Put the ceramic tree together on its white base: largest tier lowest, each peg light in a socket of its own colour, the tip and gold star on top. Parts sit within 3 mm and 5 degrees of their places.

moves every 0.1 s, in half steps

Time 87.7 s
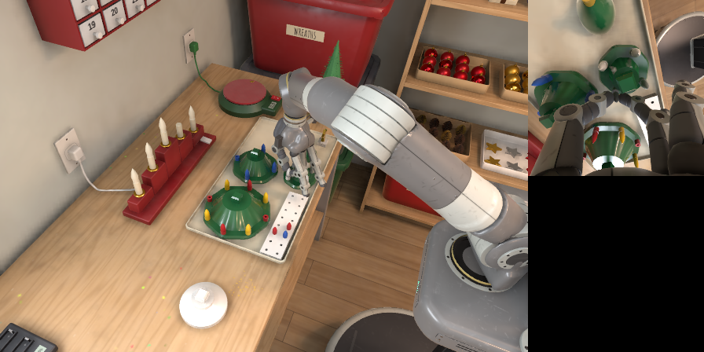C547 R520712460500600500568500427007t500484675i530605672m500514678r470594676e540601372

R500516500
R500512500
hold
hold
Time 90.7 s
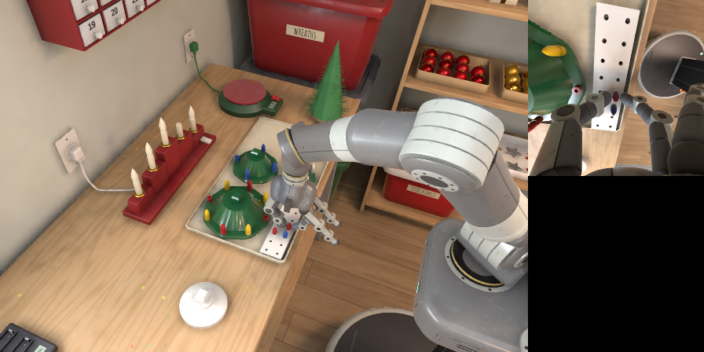C547 R518717413500600500596500471014t500480675i530621660m500517678r470625657e557587345

R500498500t500504500m500496500
R500488500t500504500m500496500
R500478502t500504500m500495500
R500482502500502500500t500501500i500503497m500497499
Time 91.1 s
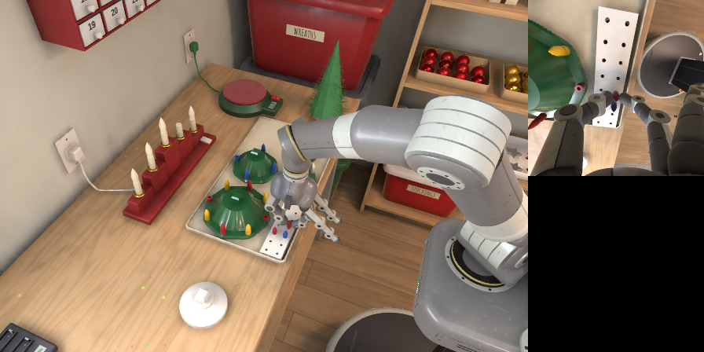C547 R518714413500600500596500471008t500483676i530621660m500515679r470625657e558586345

Rt500503498i500501499m500493496r500496503
R500502498500500500500t500506497i500497503m500489495r500493506
Ri500494505r500493506
R500496500500498500500t500507497i500492506m500490496r500492506
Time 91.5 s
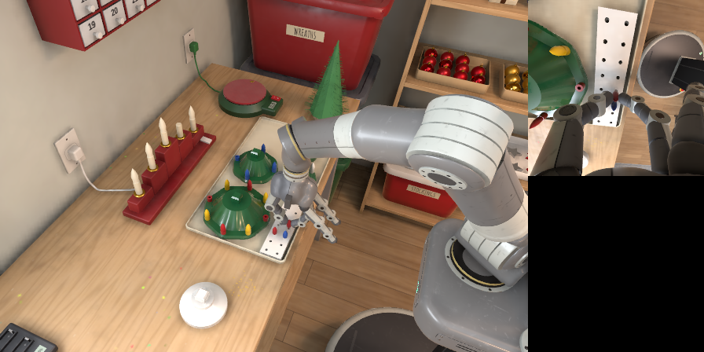C547 R518714413500600500596500471007t500483675i530617664m500513677r470618662e559585345

R492478504500490500500i500492506r500492506
R482458509500478500500i500494504r500492506
R457450518500464500500i500495503r500492505
R431450529498452500500i500496502r500492505
